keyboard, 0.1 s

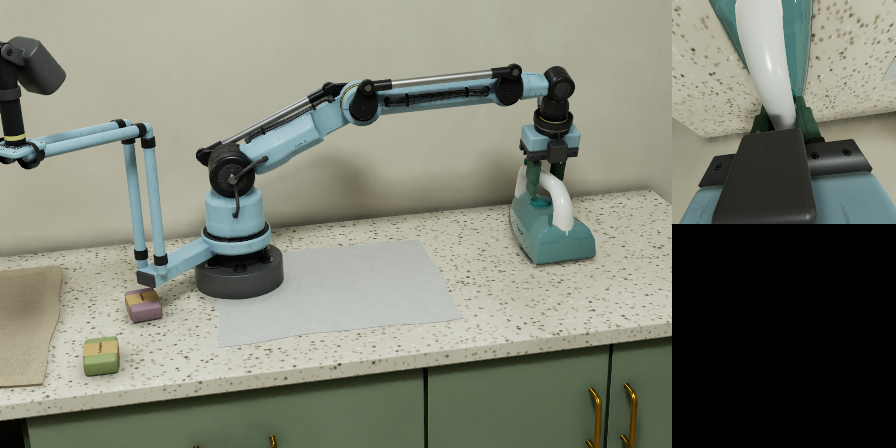R 356 732 1941, -6 97 23, -98 -1 -20, 34. Camera 844, -1 38 93, 100 4 0

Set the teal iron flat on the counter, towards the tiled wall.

> z26
